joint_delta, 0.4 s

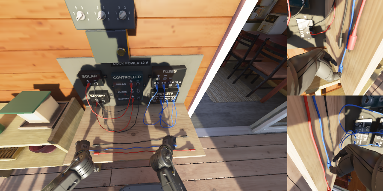R joints -24 0 -25 119 -59 -70 8, 346 -187 21, 5 -70 -72, 100 8 0, 6, tips 13 26 104, 13 53 105, 6 36 62, -9 33 55, -18 32 50. L joints -20 43 -26 124 -30 -77 30, 347 337 21, 6 69 -72, -100 9 0, 12, tips 12 -23 104, 13 -57 105, 5 -37 62, -8 -33 56, -18 -33 50. Torso joints 687. Base. Camera 132 -3 654, 70 -4 -71, -6 -100 0

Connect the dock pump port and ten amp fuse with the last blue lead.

R502502503481499511516503t500496501i499502501m500500500r500501500l500501499 L488473515481483524490501t500500500i500500500m500500500r500500499l500500500 B500500500
